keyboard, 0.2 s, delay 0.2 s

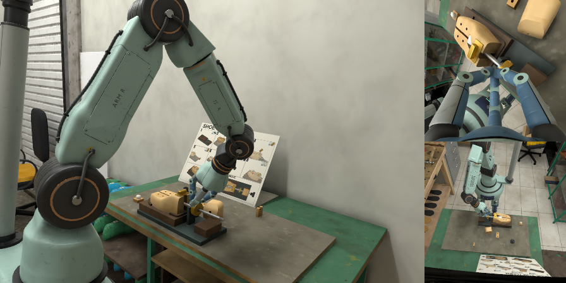R -32 352 859, -44 81 37, 62 58 -53, 0, tips 0 -10 147, 3 2 145, -10 4 148. Base. Camera 465, 1 20 98, 100 -5 0

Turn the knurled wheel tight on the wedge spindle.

> d6 r2 w7 x1
